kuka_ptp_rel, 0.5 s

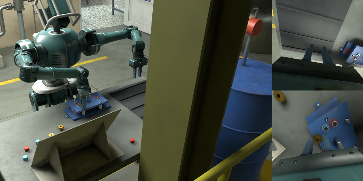R joints 99 18 -106 114 -88 74 22, 350 -18 84, 1 0 -100, -95 31 -1, 30. L joints 127 83 -121 118 -83 93 34, 359 382 168, -1 0 -100, -1 -100 0, 30. Torso joints 411. Base. Camera 1640 -743 1041, -65 57 -50, 63 77 6

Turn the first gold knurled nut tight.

R: PTP_REL {A1 0.48, A2 -0.27, A3 -0.46, A4 0.09, A5 0.14, A6 -0.23, A7 64.03}
R: GRIP(25.9)
